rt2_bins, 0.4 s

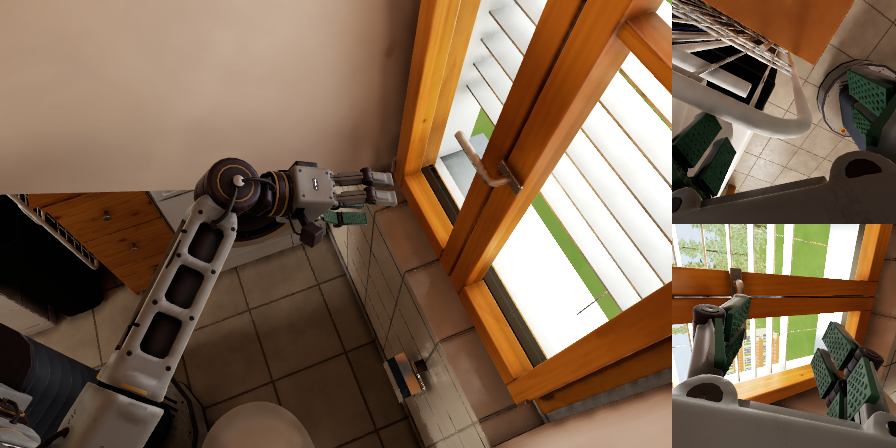R 593 -677 1487, 53 -70 -47, -14 48 -87, 72. L 544 440 1138, 0 0 -100, 0 -100 0, 112. Camera 211 -797 2160, 42 20 -88, 40 -92 -2

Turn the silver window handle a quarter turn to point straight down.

0 173 94 119 75 108 149 109 128 128 128 128 128 128 0
